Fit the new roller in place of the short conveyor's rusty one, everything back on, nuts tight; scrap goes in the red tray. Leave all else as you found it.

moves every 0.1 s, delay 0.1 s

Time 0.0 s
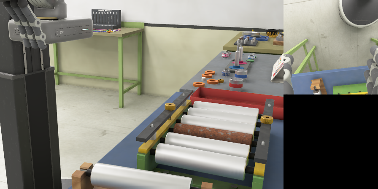C517 R414534474500600500554500584152t500408676i530590678m500590678r470590678e393412555

hold
B505500500
B518500500
B533500501
B545500501
B549500501
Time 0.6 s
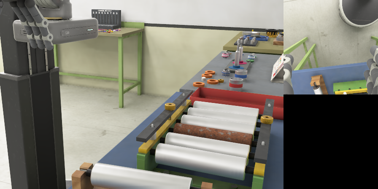C517 R423534469500600500554500584152t500408676i530590678m500590678r470590678e399412551

B545500501
B533500501
B518500500
hold
hold
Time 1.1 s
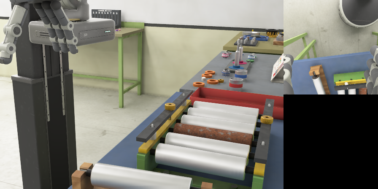C517 R439534459500600500554500584152t500408676i530590678m500590678r470590678e416412540

hold
hold
hold
hold
hold
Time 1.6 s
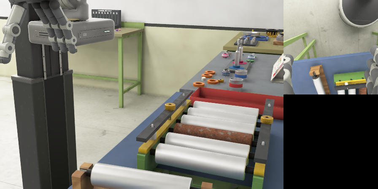C517 R438534459500600500554500584152t500408676i530590678m500590678r470590678e416412540

Ri500503499r500503499
Ri500513494r500513494
Ri500520490r500520490
Ri500528482r500528482
Ri500522485r500522485
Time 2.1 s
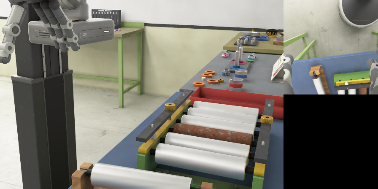C517 R438534459500600500554500584152t500408676i530605672m500590678r470605672e416412540

Ri500515489r500515489
Ri500508494r500508494
hold
Rt500501500m500499500
R504501501500501500500t500509500m500491500
R509502502500504500500t500512500m500488500
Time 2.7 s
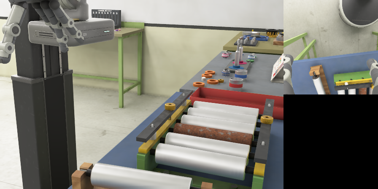C517 R438534459500600500554500584152t500407676i530624658m500590678r470624658e416412540

R520504505500508500500t500511500m500489500
R532506508500512500500t500509499m500490499
R541507510500515500500t500508499m500489499
R545508511500517500500t500507500m500489500
R547509512500518500500t500507500m500488500
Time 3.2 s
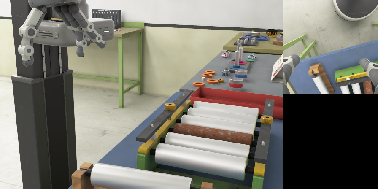C517 R452536462500600500569500573126t500423676i530623658m500572678r470623658e421412538

R547509512500518500500t500507500m500488500
R547509512500518499500t500508500m500488500
R547509512500518499500t500508500m500488500
R547508511500518500500t500508499m500488499
R547509511500518500500t500509499m500488494
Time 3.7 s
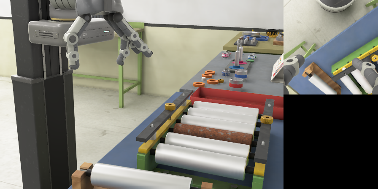C517 R478541468500600500590500545099t500432676i530623658m500555678r470623658e432414533

R547510512500518499500t500509500m500488489
R547510512499518499500t500510500m500487484
R547511512499518499500t500510500m500489487
R548513512500518499500t500510499m500491492e526512487
R544517510500517500500t500512493m500497498e526515486
